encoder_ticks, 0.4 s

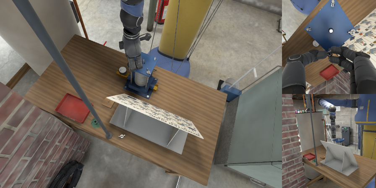R joints 98 31 -111 106 -72 2 120, 731 -122 251, 0 0 -100, 72 70 0, 6, tips 0 -16 158, 15 13 160, -15 12 159. Torso joints 882. Base. Camera 1148 63 900, -40 -11 -91, -39 92 6
3166,2399,781,3251,1232,2067,3412,6,0,-16,158,15,13,160,-15,12,159,882,0,0,2048

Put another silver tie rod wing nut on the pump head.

3164,2400,780,3249,1234,2065,3409,0,0,-11,156,15,7,157,-15,9,158,882,0,0,2048
